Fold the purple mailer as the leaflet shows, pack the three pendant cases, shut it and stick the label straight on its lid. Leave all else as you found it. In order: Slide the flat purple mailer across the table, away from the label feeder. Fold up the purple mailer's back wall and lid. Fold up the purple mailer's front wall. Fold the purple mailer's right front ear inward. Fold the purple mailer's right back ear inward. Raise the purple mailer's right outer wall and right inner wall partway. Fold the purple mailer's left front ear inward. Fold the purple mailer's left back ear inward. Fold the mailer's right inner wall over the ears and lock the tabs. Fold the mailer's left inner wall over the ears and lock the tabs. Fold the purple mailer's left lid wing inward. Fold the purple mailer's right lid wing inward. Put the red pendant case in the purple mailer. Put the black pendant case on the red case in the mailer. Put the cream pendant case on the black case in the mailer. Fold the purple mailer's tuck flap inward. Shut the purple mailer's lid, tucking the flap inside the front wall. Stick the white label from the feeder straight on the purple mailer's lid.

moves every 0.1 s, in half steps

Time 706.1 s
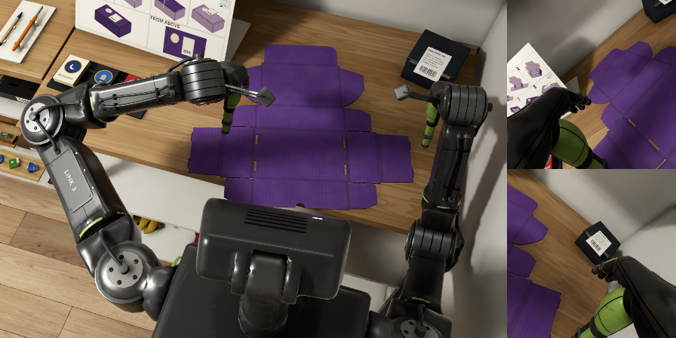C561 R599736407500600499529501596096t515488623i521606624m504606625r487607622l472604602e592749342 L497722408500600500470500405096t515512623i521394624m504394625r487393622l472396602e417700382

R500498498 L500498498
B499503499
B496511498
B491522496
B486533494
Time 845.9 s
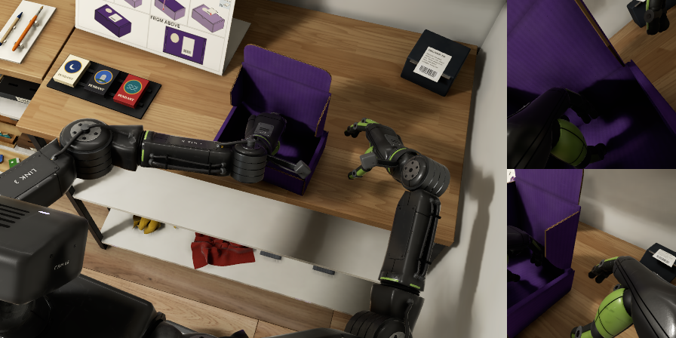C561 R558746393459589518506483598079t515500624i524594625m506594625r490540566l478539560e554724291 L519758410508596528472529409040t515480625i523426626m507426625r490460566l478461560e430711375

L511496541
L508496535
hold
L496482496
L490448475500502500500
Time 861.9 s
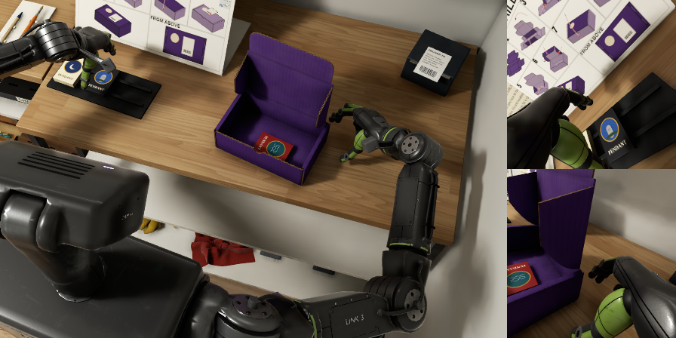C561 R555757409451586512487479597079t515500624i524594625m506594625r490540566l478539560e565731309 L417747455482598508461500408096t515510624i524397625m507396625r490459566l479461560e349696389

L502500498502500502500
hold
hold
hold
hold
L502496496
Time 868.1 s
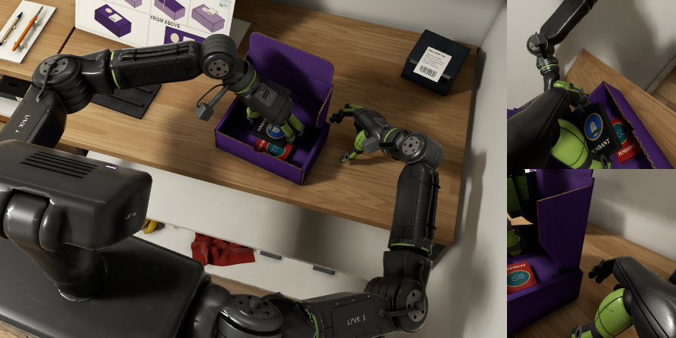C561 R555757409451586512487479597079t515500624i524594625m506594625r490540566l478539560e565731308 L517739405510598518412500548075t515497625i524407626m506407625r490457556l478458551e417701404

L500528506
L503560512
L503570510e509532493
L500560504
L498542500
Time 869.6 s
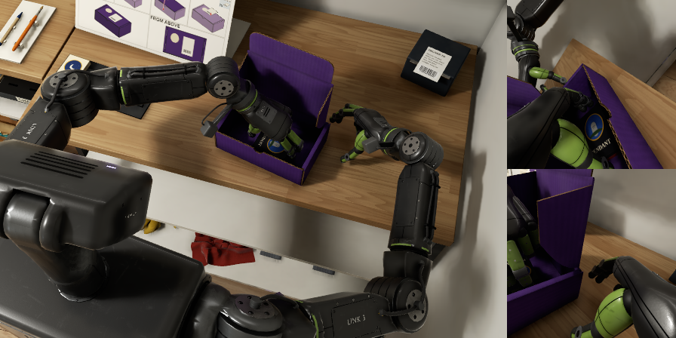C561 R555757409451586512487479597079t515500624i524594625m506594625r490540566l478539560e565731308 L518756407510598518412500548090t515505625i524400626m506401626r490459561l479460557e418709402

L492416493l500500502
L483412489500494500500r500500502
L471430486500486500500r500500502e469454514
L457456487500476500500r500500502l500500501e459466513
L449476490500468500500r500500502e449478510
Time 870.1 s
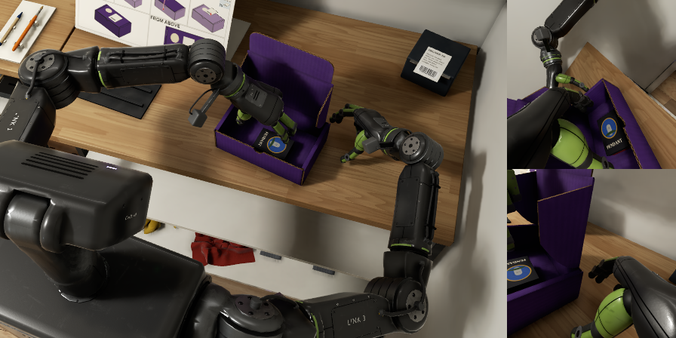C561 R555757409451586512487479597079t515500624i524594625m506594625r490540566l478539560e565731308 L511738405508598520407500536090t515505625i524400626m506401626r490459564l478460559e411699406

L446486496500464500500e445480508
L444490500500464500500l501501501
L441492510498464500500
L441494518498464502500
L440496526500464502500
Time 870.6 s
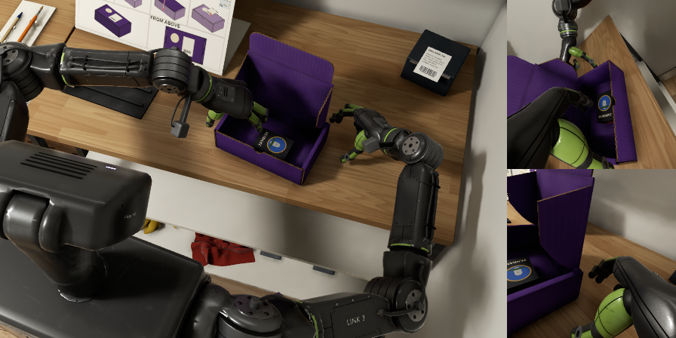C561 R555757409451586512487479597079t515500624i524594625m506594625r490540566l478539560e565731308 L495737407501598521400500502090t515505625i524400626m506401626r490459566l479461560e396695407

L440496530500462500500
L438496530500462500500
L438496530500464500500
L438496532500464500500
L436498534500464502500e457492491
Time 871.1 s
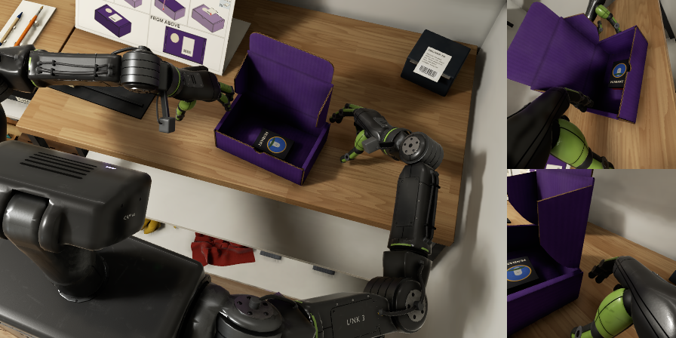C561 R555757409451586512487479597079t515500624i524594625m506594625r490540566l478539560e565731308 L478736416494598520405501467090t515505625i524400626m506401626r490459566l479461560e382695405

L429502537500468502500e447490488
L421506545500472500500
L412512548500474500500
L410506552500474500500t500502500i500499500m500498500
L410512552500474502500
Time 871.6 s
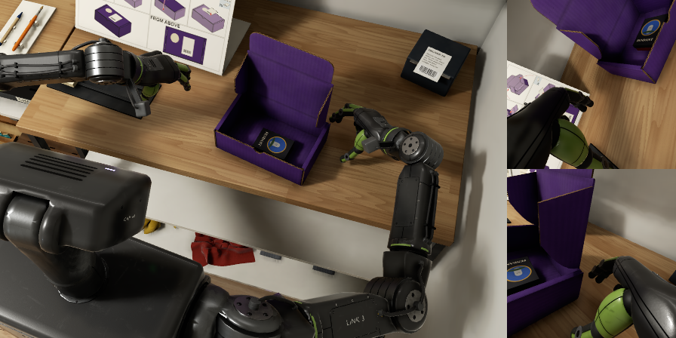C561 R555757409451586512487479597079t515500624i524594625m506594625r490540566l478539560e566732309 L456738429489598517417501444092t515507625i524400626m506400626r490459566l479461560e366695399

L410512554500474502500
L412512554500476500500e450496470
L412510552500476500500
L410510552500474502500
L410512552500474502500t500503499i500497499m500497499
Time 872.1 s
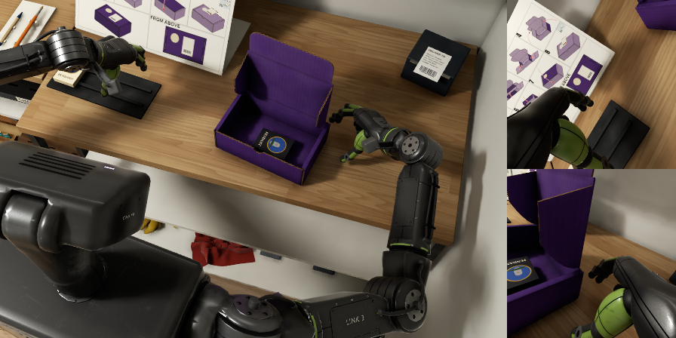C561 R555757409451586512487479597079t515500624i524594625m506594625r490540566l478539560e565731309 L431742444485598513433500425094t515507624i524399626m506399626r490459566l479461560e351695391

L410510554502476500500
L410510554502476500500m500498500
L412512552500474500500i500499500
L412510552500474500500
L412510552502476502500e485492487
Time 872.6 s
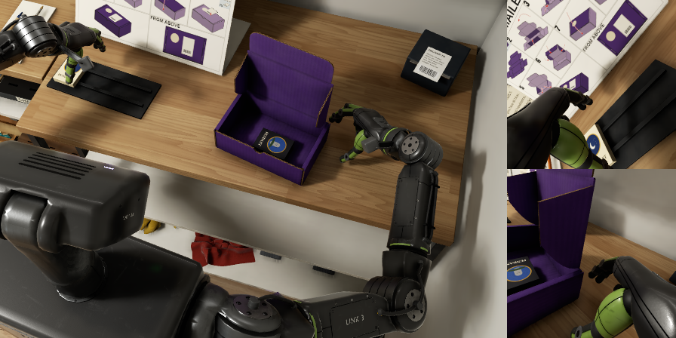C561 R555757409451586512487479597079t515500624i524594625m506594625r490540566l478539560e565731309 L407746458482598509453500412096t515510624i524396625m506396625r490459566l479461560e344696384

L416510548502476502500
L450504529
L483500507500494500500
hold
hold
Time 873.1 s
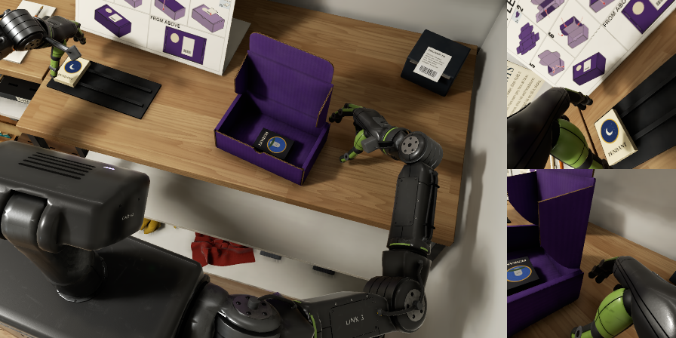C561 R555757409451586512487479597079t515500624i524594625m506594625r490540566l478539560e565731309 L398747464481598508461500408096t515510624i524396625m506396625r490459566l479461560e342695383

hold
L500498498
L500498498
L502498496
hold
hold
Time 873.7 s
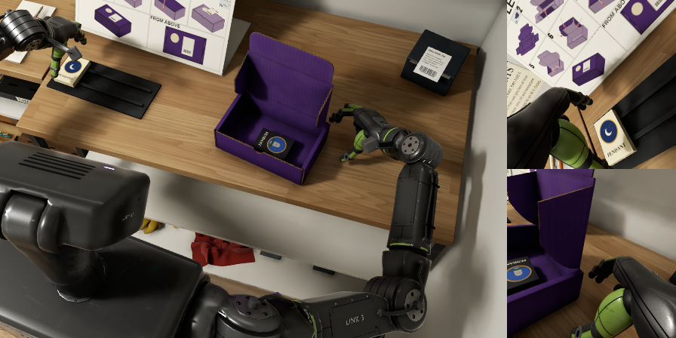C561 R555757409451586512487479597079t515500624i524594625m506594625r490540566l478539560e565731309 L398747464481598508461500408096t515510624i524396625m506396625r490459566l479461560e342695383

L500498498
hold
L498512498
L494538498
L494550498
L496544496
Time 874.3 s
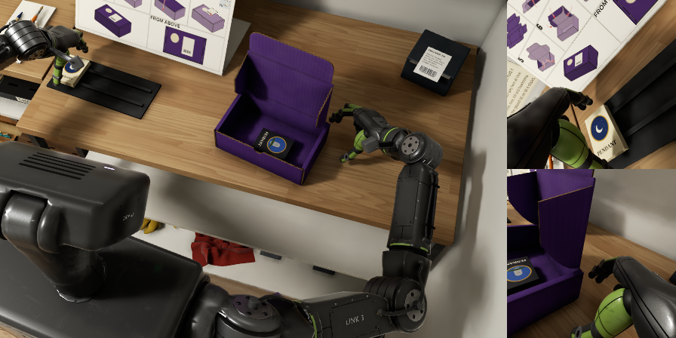C561 R555757409451586512487479597079t515500624i524594625m506594625r490540566l478539560e565731309 L397755463481598508461500408096t515510624i524396625m506396625r490459566l479461560e342697383

L498528496
L500510498
L500500498
hold
Lt500486501i500513501m500512500
hold
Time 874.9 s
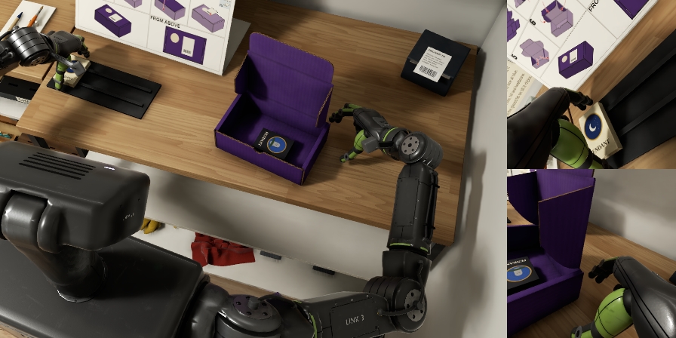C561 R555757409451586512487479597079t515500624i524594625m506594625r490540566l478539560e565731309 L397758463481598508461500408093t515507624i524399626m506399625r490459566l479461560e343698383

Li500511500m500512500
Lt500499500i500498500m500499500l500500499
Lt500494501i500499500m500499500r500500498l500499498
Lt500489501i499502501m500502500r500500497l501500497
L500480498t500491501m500505500l501500497
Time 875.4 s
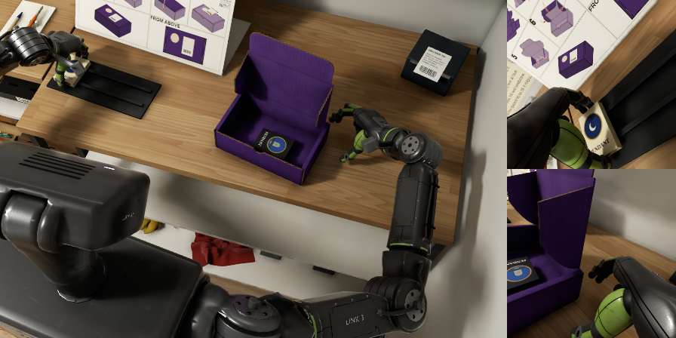C561 R555757409451586512487479597079t515500624i524594625m506594625r490540566l478539560e565731309 L397758463481598508461500408077t515497625i524405626m506405625r490459564l479461558e343698383

L500452498t500491500i500506500m500507499r500500497l501500497
L511434493500504500500i500506500m500507500r500500497
L529434482500510500500l500500498
L552450468500514500500t500490500r500500497l500500498
L573470455500520500500l500500498
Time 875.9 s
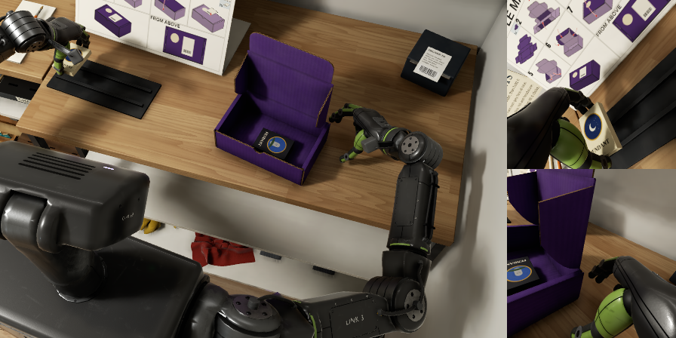C561 R555757409451586512487479597079t515500624i524594625m506594625r490540566l478539560e565731309 L403744460482598509456500410075t515497625i524407626m506407625r491460560l479461554e342695383

L586482446500524500500
L590486444500524500500r499499498l500499498e523494522
L590488444500524500500
L590488444500526500500
L588490446498526500500r500499499l500499499
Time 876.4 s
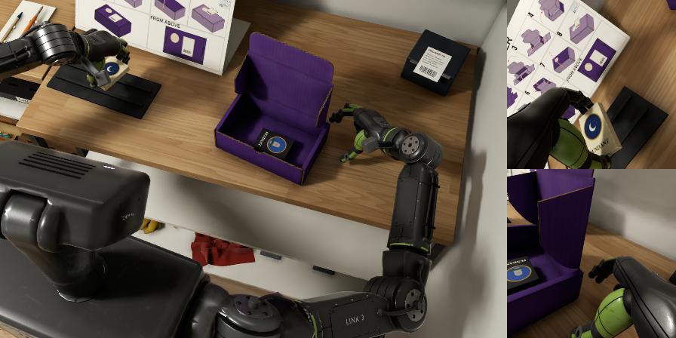C561 R555757409451586512487479597079t515500624i524594625m506594625r490540566l478539560e565731309 L427741446484598514436500423075t515497625i524407626m506407625r490459557l479460552e349694389

L588488446498524498500
L588488444500524498500
L588488444500526500500t501490501r500499499l500499500e548498531
L588488444500526500500e554496532
L588488444500524498500e558494530
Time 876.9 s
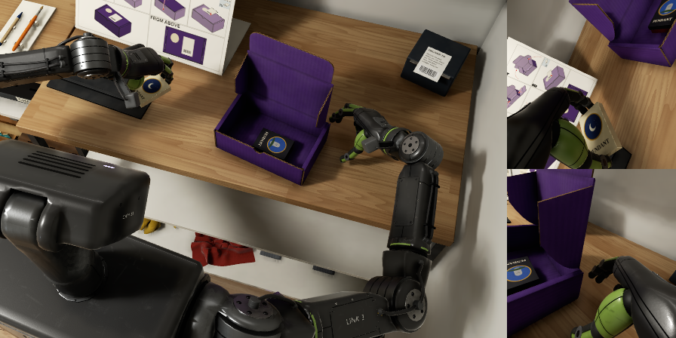C561 R555757409451586512487479597079t515500624i524594625m506594625r490540566l478539560e565731309 L452738431487598517420500441075t515497625i524407626m506407625r490458556l478458551e362694397

Re500504502 L588490446500524498500
L588488446500526500500e570496529
L582490448500528500500
L577488453500530498500
L569494459498532498500
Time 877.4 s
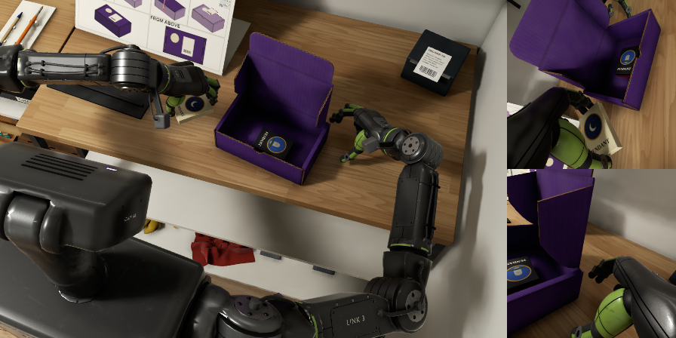C561 R555757409451586512487479597079t515500624i524594625m506594625r490540566l478539560e566732309 L476736418492598520407500463075t515497625i524407626m506407625r490457556l478458551e379694404

L561498464500534498500
L556500468500536498500
L556500468500536498500
L556500468500536498500
L556500468500536500500
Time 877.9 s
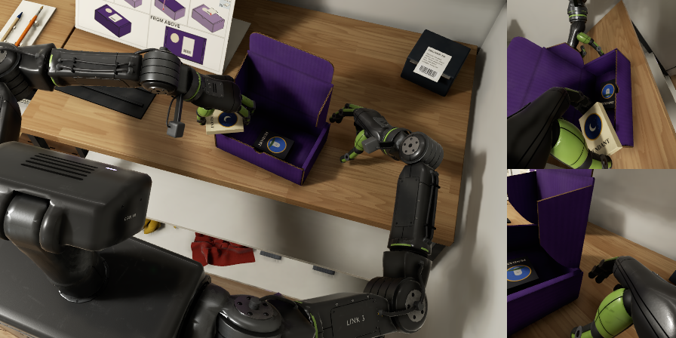C561 R555757409451586512487479597079t515500624i524594625m506594625r490540566l478539560e566732309 L493736409499598521400500496075t516497625i524407626m506407625r490457556l478458551e393695407

L556500472500536500500e552498502
L556502478500538498500
L553504488500536498500
L550506497500536498500
L550506503502536498500t499490500
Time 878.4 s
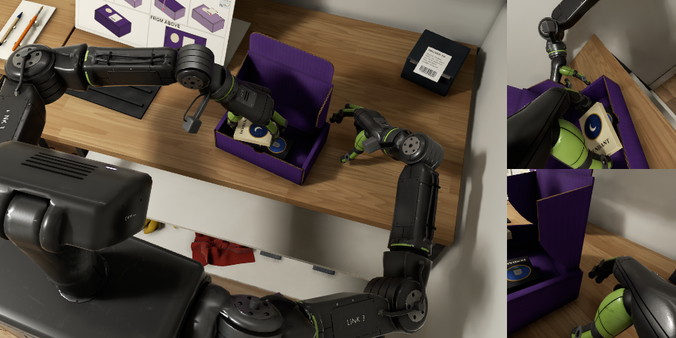C561 R555757409451586512487479597079t515500624i524594625m506594625r490540566l478539560e565732308 L509738404506598519405500530075t516497625i524407626m506407625r490457556l478458551e407697406

L550508505502538500500
L538506503500528500500
L516500501500514498500
L500498500
hold
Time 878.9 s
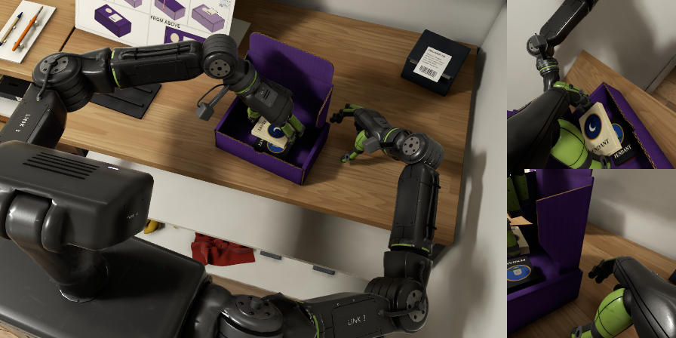C561 R555757409451586512487479597079t515500624i524594625m506594625r490540566l478539560e565732308 L517739405510598518413500549075t515497625i524407626m506407625r490457556l478458551e417700404

hold
hold
hold
L496498500
hold
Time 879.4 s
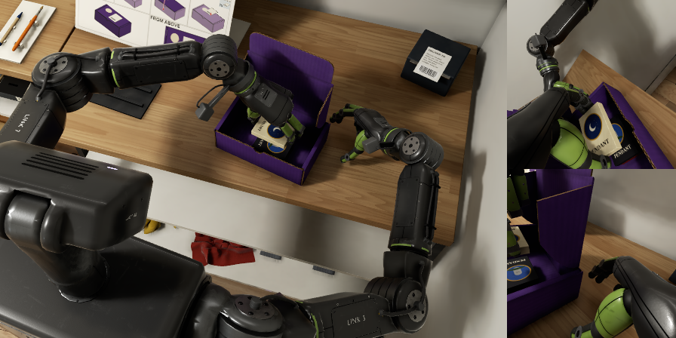C561 R555757409451586512487479597079t515500624i524594625m506594625r490540566l478539560e565732308 L517739405511598518413500549075t515497625i524407626m506407625r490457556l478458551e417700404

hold
hold
L501534508
L505568514
L503570510t501490500
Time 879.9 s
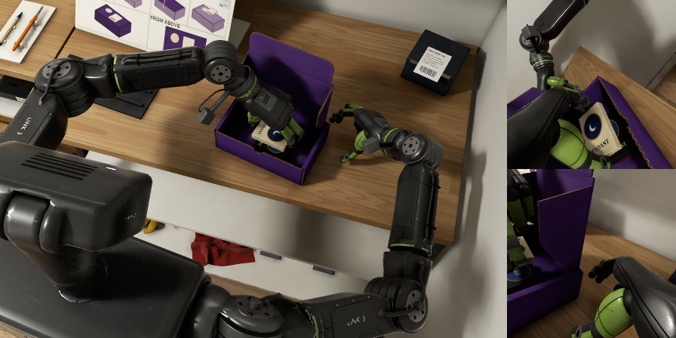C561 R555757409451586512487479597079t515500624i524594625m506594625r490540566l478539560e565732308 L518747407510598518413500549075t515497625i524407626m506407625r490457556l478458551e418704404

L500550504t501493501i500503501m500504500
L496526500t500498500i500501500m500501500
L496506498t500501500i500499500m500499500
Lt499503500i500497500m500497500e502492500
Lt500504500i500495500m500495500
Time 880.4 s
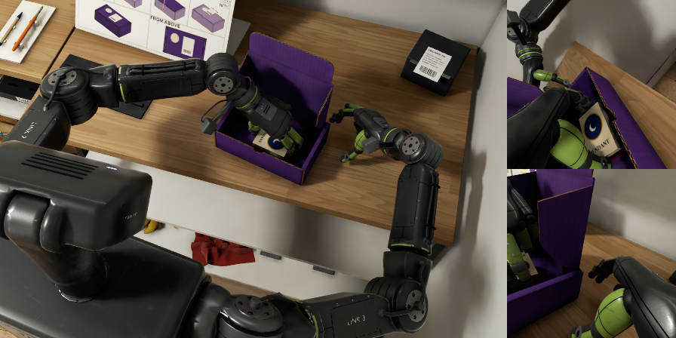C561 R555757409451586512487479597079t515500624i524594625m506594625r490540566l478539560e565731308 L518754407511598518413500549079t515499625i524405626m506405625r490457556l478458551e418707403

Lt500506500i500495500m500495500r500500503l501502502
Li500497500r500501504l500501503
Lr500502507l501502505
L496490498r500501504l500501503
L494456496r500500504l501502503
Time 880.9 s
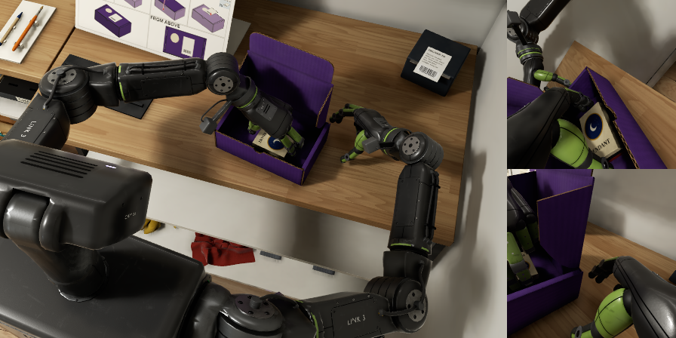C561 R555757409451586512487479597079t515500624i524594625m506594625r490540566l478539560e565731308 L518753407511598518413500549090t515505625i524401626m506401626r490459562l479460556e418707403

L495422492500498498500r500500502l501501503
L493416485501492492500r500500502
L491432483501486488500r500500502
L493450485501480482500l500500501
L495462488502476476500r500501501e465490508
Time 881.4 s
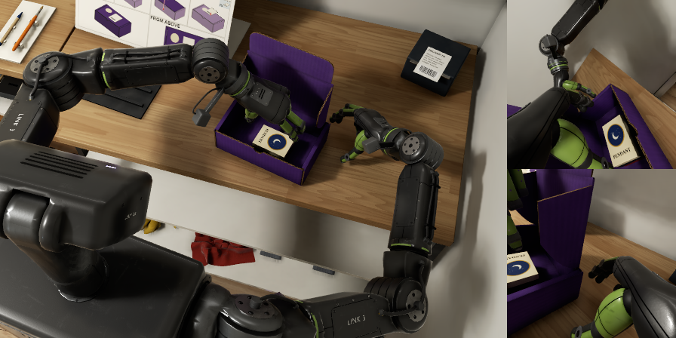C561 R555757409451586512487479597079t515500624i524594625m506594625r490540566l478539560e565731308 L517736404517596520409508540090t515505625i524401626m506401625r490459565l479461559e412700405

L497468488502474474500e466494506
L497468488502474474500e470500504
L497470486502474476500
L497470486502474476500
L497466488502474474500
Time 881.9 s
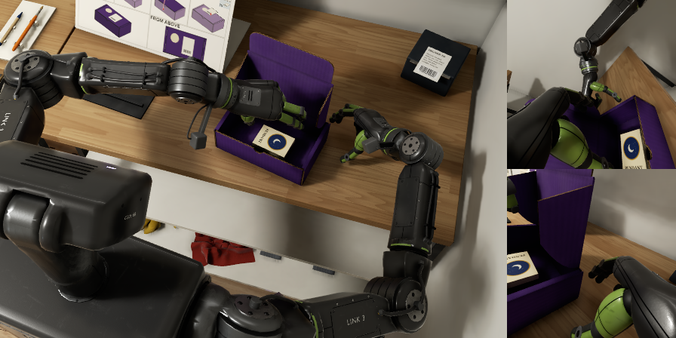C561 R555757409451586512487479597079t515500624i524594625m506594625r490540566l478539560e565731308 L518728402533590529406529517090t515505625i524401626m506401625r490460566l479461559e404700406

L497466492502474474500t500502500i500499500m500498500
L498468498504474474500
L500468502504474474500m500499500
L500466502502474476500
L500466502502474476500t500502500i500497500m500498500
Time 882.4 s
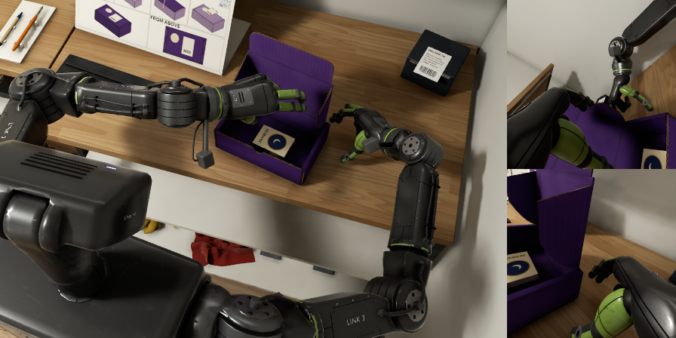C561 R555757409451586512487479597079t515500624i524594625m506594625r490540566l478539560e565731309 L518718401545579540414551496093t515507624i524399626m506399626r490460566l479461559e404711404

L500466502504474474500
L500466504504474474500m500498500
L500466504502474474500e525530486
L500468504502474476500t500503499i500496499m500496500
L502466502504474476500
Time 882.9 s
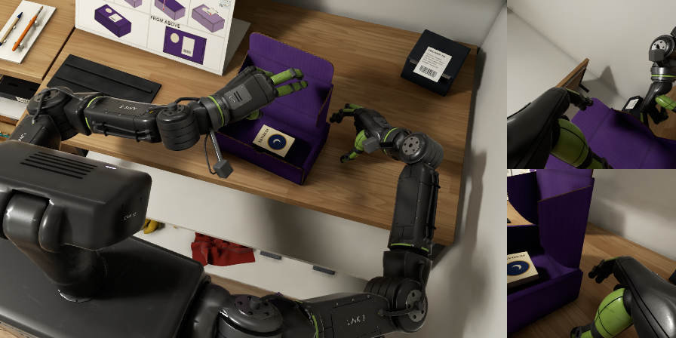C561 R555757409451586512487479597079t515500624i524594625m506594625r490540566l478539560e565731309 L519709403552567554432570478096t515510624i524397625m506396626r490460566l479461559e410720400

L504468504504472474500
L513476515504472474500
L526486526504474474500
L541496539502474476500e554518474
L553502548502474476500e560512472
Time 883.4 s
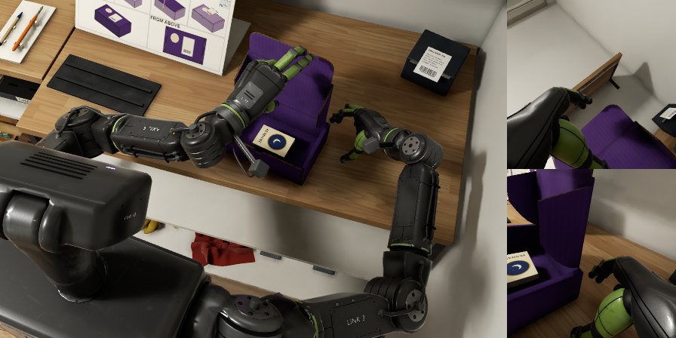C561 R555757409451586512487479597079t515500624i524594625m506594625r490540566l478539560e565731309 L526704409551553568458584466096t514512623i524394624m506394626r490460566l479461559e422728394

L557504552504474474500e564508466
L553504548504476476500e562494472
L530500528503486486500e539488487
L507498509e514494497
L496498500500500498500e502498500
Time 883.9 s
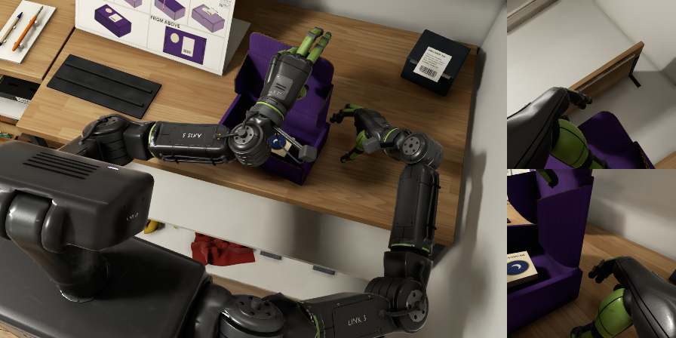C561 R555757409451586512487479597079t515500624i524594625m506594625r490540566l478539560e565731309 L537704419546544577477590463096t514512623i524394624m506394626r490460566l479461559e434727389

hold
hold
hold
hold
hold
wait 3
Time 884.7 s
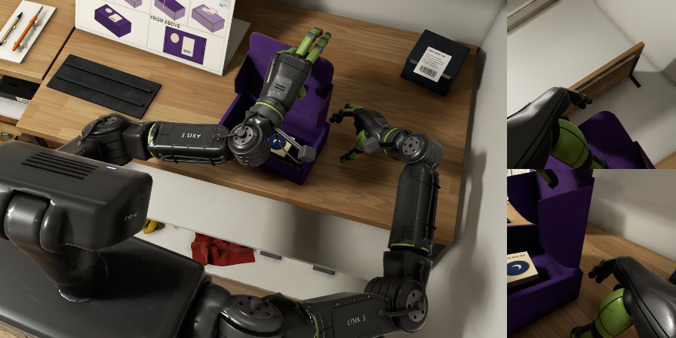C561 R555757409451586512487479597079t515500624i524594625m506594625r490540566l478539560e565731309 L536704419547544577478590463096t514512623i524394624m506394626r490460566l479461559e434727389

hold
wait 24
R482492503 L498516498506500496500e496500502
R467490508 L498534496513500493500e492500503
R464490505500502500500 L493534489515500491500e490508501
R468490502 L487524481517500489500e492516495
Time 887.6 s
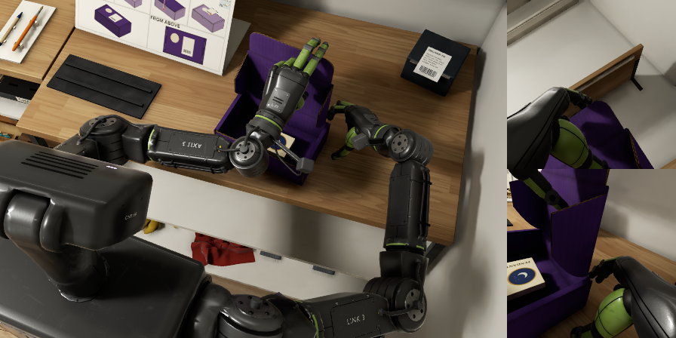C561 R550755410451586512488479597079t515500624i524594625m506594625r490540566l478539560e565732309 L536710418549534580482594471096t514512623i524394624m506393626r490460566l479461559e432728389

R474492494 L484518473519500487500
R483494489 L480512467521500487500
R491498489 L478514464521500487500e491530485
L480516469519500487500e491528483
L482522471517500489500
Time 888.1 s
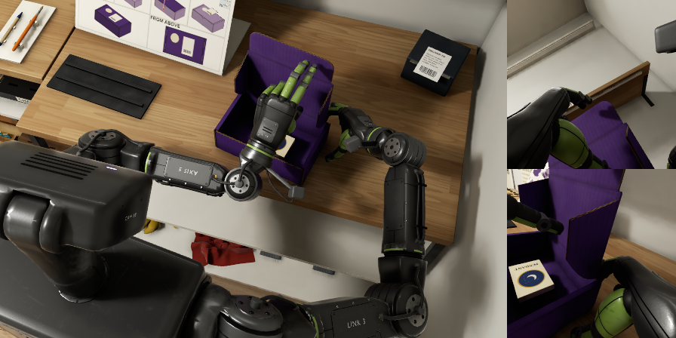C561 R547755409451586513488479597079t515500624i524594625m506594625r490540566l478539560e565732306 L532714410552513585494599489096t514512623i524394624m506393626r490460566l479461559e429735386

L482526473515500491500
L486530477513500493500
L487532481511500493500
L491534485508500495500
L493536489
